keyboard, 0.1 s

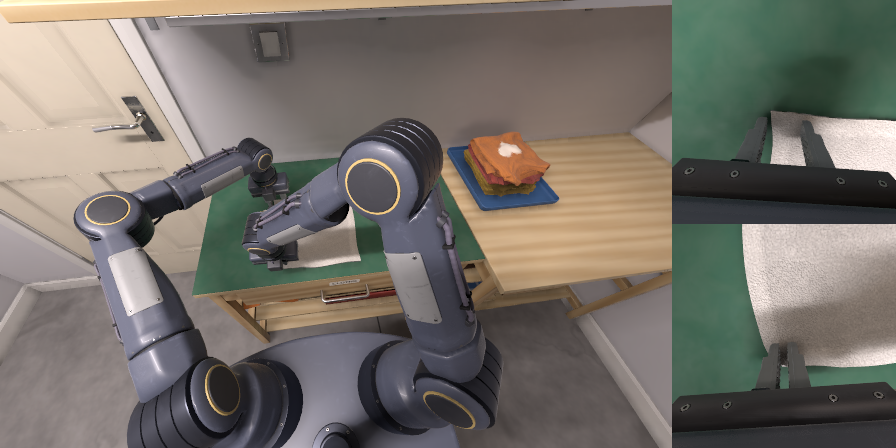R -152 634 325, -3 97 23, 99 0 12, 8. L -192 636 543, 5 99 15, 99 -7 11, 38. Base. Head -7 54. Camera 1451, 0 81 58, 100 0 0

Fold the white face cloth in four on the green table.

R> x3 L> x4
